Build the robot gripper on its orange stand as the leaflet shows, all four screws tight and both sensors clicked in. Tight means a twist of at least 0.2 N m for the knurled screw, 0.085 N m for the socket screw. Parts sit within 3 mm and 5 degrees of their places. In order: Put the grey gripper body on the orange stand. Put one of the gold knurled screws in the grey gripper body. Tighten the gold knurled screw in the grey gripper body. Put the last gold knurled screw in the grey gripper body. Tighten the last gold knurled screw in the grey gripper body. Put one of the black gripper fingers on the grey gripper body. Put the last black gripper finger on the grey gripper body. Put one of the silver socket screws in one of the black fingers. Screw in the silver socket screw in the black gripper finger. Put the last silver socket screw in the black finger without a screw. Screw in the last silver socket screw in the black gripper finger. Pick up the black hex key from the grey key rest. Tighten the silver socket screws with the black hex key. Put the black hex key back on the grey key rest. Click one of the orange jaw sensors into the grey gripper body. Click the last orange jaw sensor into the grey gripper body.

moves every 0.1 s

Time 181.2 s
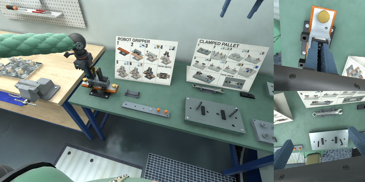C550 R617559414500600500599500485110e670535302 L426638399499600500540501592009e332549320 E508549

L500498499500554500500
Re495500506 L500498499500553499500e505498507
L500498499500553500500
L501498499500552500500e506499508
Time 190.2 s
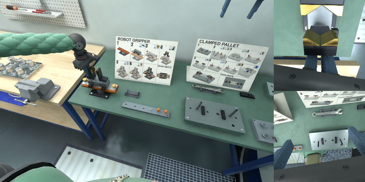C550 R617560414500600500599500485110e670536302 L426639399500600500446500416009e332548320 E508549

L501499499501549500500
L500499499500531500500
L501499499500510500500e506498508
hold
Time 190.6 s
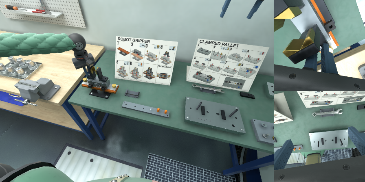C550 R617560414500600500599500485110e670536302 L426639399500600500413500450009e332548320 E508549

hold
L500499499500504500500
L500499499500509500500
L500499499500511500500
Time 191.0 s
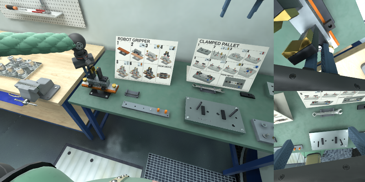C550 R617560414500600500599500485110e670536302 L426638399500600500410500456009e332547320 E508549

L501499499501511500500
L501499499501511500500
L501499499500511500500
L501499499500511500500
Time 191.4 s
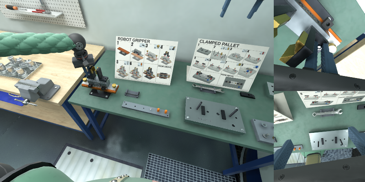C550 R617559414500600500599500485110e670536302 L426638399500600500404500472009e332548320 E508549

L501499499500511500500
L501499499500511500500
L501499499500511500500
L501499499500512500500e505499507
